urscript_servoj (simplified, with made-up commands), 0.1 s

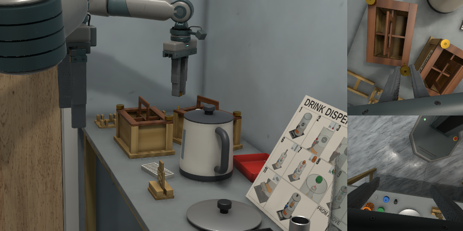R joints 83 43 -75 139 -86 100 -104, 406 -176 309, 0 0 -100, -35 94 0, 128. L joints 64 64 -66 74 79 -87 155, 611 596 170, 0 0 -100, -55 -83 0, 24. Torso joints 775. Base. Camera 595 -1208 597, 0 96 -27, 100 1 3
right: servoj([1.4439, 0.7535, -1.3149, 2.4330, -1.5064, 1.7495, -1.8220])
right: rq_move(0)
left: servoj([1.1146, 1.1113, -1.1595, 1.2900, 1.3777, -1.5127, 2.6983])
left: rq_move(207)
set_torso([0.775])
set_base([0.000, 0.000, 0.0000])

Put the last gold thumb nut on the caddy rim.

left: servoj([1.1073, 1.1079, -1.1604, 1.2831, 1.3760, -1.5035, 2.6947])
left: rq_move(227)
set_base([0.000, 0.000, 0.0001])
